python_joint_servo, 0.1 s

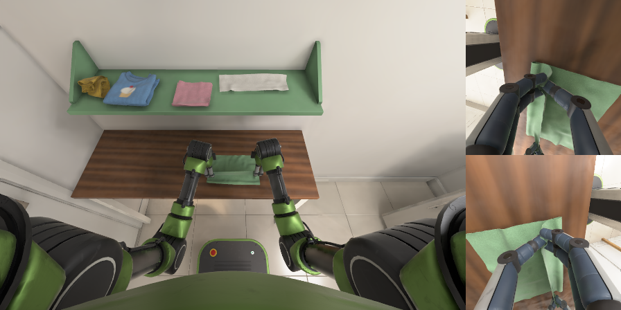R joints -14 2 109 -5 -84 -163, 477 -118 847, -22 7 -97, -97 5 22, 0, tips 0 -4 146, 12 3 146, -12 6 148. L joints -15 1 110 -5 -84 -162, 468 110 846, -22 -7 -97, 97 4 -22, 0, tips 0 6 146, 12 -3 147, -12 -3 146. Torso joints 626. Base. Camera 102 0 1616, 52 0 -85, 0 -100 0
right.servo_j([-0.238, 0.038, 1.896, -0.086, -1.464, -2.840])
right.gripper.move(0.000)
right.move_thumb(0.000, -0.004, 0.146)
right.move_index(0.012, 0.003, 0.146)
right.move_middle(-0.012, 0.006, 0.148)
left.servo_j([-0.263, 0.021, 1.913, -0.092, -1.465, -2.823])
left.gripper.move(0.000)
left.move_thumb(0.000, 0.006, 0.146)
left.move_index(0.012, -0.003, 0.147)
left.move_middle(-0.012, -0.003, 0.146)
torso.move(0.626)
base.move(0.000, 0.000, 0.000)

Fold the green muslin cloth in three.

right.servo_j([-0.272, -0.074, 2.053, -0.140, -1.378, -2.804])
right.move_thumb(0.000, 0.021, 0.130)
right.move_index(0.012, -0.012, 0.138)
right.move_middle(-0.012, -0.015, 0.137)
left.servo_j([-0.297, -0.089, 2.066, -0.146, -1.378, -2.792])
left.move_thumb(0.000, -0.020, 0.131)
left.move_index(0.012, 0.017, 0.136)
left.move_middle(-0.012, 0.015, 0.136)
